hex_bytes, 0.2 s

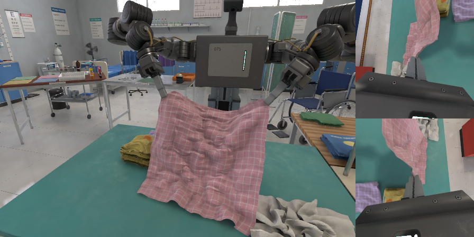R -49 172 652, 38 87 -32, -17 -27 -95, 2. L 272 171 570, -64 77 -7, 40 40 82, 2. Base. Camera 1277, 0 37 93, 100 0 0

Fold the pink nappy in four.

8C079A70980F857886FC984484C6B77E085E70EFFF800800800
